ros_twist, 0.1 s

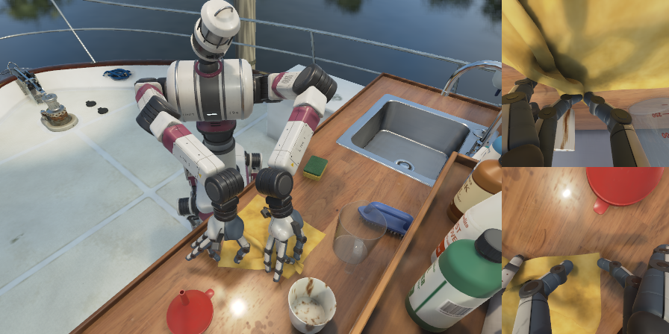R 753 44 30, 26 -3 -97, -18 -98 -1, 37, tips 0 -28 145, 23 100 131, 0 26 147, -23 100 131. L 762 231 30, 36 24 -90, -53 85 2, 0, tips 0 6 146, 23 -77 145, 0 -11 148, -23 -83 143. Camera 1166 85 762, -72 5 -69, 7 100 0

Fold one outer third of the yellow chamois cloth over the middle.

right_twist: {linear: {x: 0.003, y: 0.002, z: -0.057}, angular: {x: 0.00, y: 0.00, z: 0.00}}
right_gripper: {position: 0.037}
right_thumb: {thumb_x: 0.000, thumb_y: 0.000, thumb_z: 0.000}
right_index: {index_x: 0.000, index_y: 0.000, index_z: 0.000}
right_middle: {middle_x: 0.000, middle_y: 0.000, middle_z: 0.000}
right_ring: {ring_x: 0.000, ring_y: 0.000, ring_z: 0.000}
left_twist: {linear: {x: 0.000, y: 0.000, z: 0.000}, angular: {x: 0.00, y: 0.00, z: 0.00}}
left_gripper: {position: 0.001}
left_thumb: {thumb_x: 0.000, thumb_y: 0.000, thumb_z: 0.000}
left_index: {index_x: 0.000, index_y: 0.000, index_z: 0.000}
left_middle: {middle_x: 0.000, middle_y: 0.000, middle_z: 0.000}
left_ring: {ring_x: 0.000, ring_y: 0.000, ring_z: 0.000}
